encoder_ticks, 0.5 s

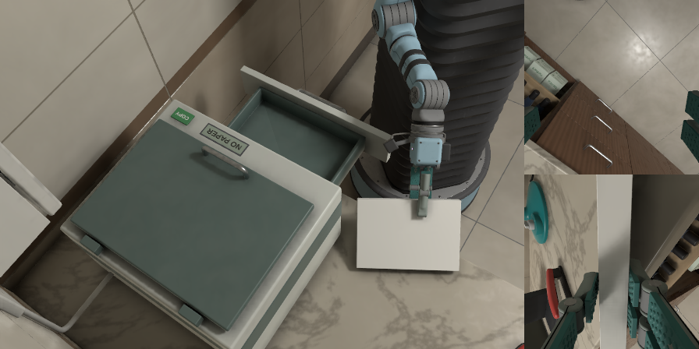R joints 11 1 89 -16 -52 -70, 535 -271 84, 74 -23 -63, -61 16 -78, 24. L joints 69 0 46 0 -115 0, 552 212 259, 0 0 -100, 0 100 0, 120. Torso joints 488. Camera 981 -570 1141, -49 -1 -87, 18 98 -11
2172,2061,3065,1867,1461,1252,24,2830,2048,2571,2048,743,2047,120,488

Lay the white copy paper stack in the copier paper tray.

2178,2061,3109,1877,1410,1233,0,2826,2049,2581,2048,738,2047,120,488
